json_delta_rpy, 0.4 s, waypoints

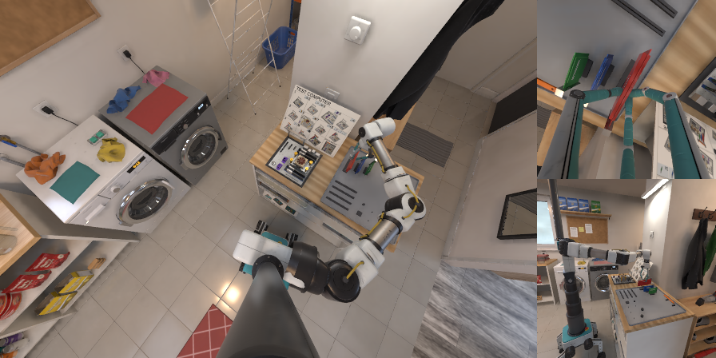R 699 -277 100, 0 0 -100, 21 98 0, 6, tips 0 -14 198, 6 6 197, -2 6 198. Base. Camera 38 12 1064, 33 14 -93, 37 -93 -1

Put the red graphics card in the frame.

{"arm": {"position": {"x": -8.8, "y": 92.9, "z": 56.8}, "rotation": {"roll": -0.6, "pitch": 0.3, "yaw": 0.0}, "grip": 0.15, "thumb": {"thumb_x": 0.0, "thumb_y": 24.5, "thumb_z": -10.1}, "index": {"index_x": -23.4, "index_y": -15.9, "index_z": -13.2}, "middle": {"middle_x": 25.6, "middle_y": -20.5, "middle_z": -16.2}}, "base": {"forward": -0.1, "left": 0.1, "turn_left": 0.0}}
